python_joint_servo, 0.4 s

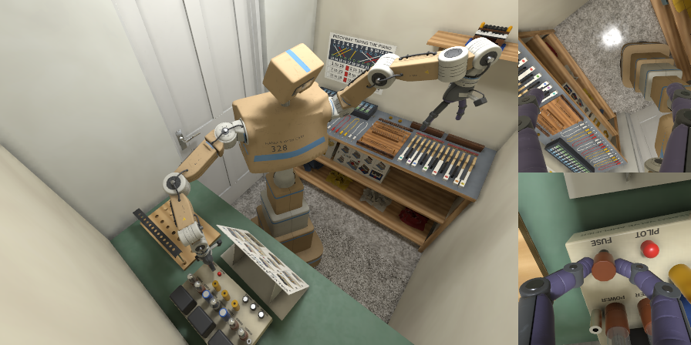R joints 63 63 -84 74 -69 -6 83, 350 -510 93, 0 0 -100, 96 28 0, 18, tips 0 -18 145, 0 16 146. L joints 149 2 147 46 -45 112 -163, 388 436 648, 0 0 -100, 0 -100 0, 126, tips 0 75 146, 0 -74 147. Torso joints 628. Base. Camera 880 -359 1227, -65 16 -74, 31 95 -7
right.servo_j([1.104, 1.105, -1.468, 1.297, -1.201, -0.111, 1.443])
right.gripper.move(0.018)
right.move_thumb(0.000, -0.018, 0.145)
right.move_index(0.000, 0.016, 0.146)
left.servo_j([2.593, 0.027, 2.560, 0.795, -0.787, 1.962, -2.839])
left.gripper.move(0.126)
left.move_thumb(0.000, 0.075, 0.146)
left.move_index(0.000, -0.074, 0.147)
torso.move(0.628)
base.move(0.000, 0.000, 0.000)

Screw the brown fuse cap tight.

right.servo_j([1.008, 1.096, -1.303, 1.273, -1.258, -0.163, 2.277])
right.gripper.move(0.003)
right.move_thumb(0.000, 0.004, 0.135)
right.move_index(0.000, -0.017, 0.129)
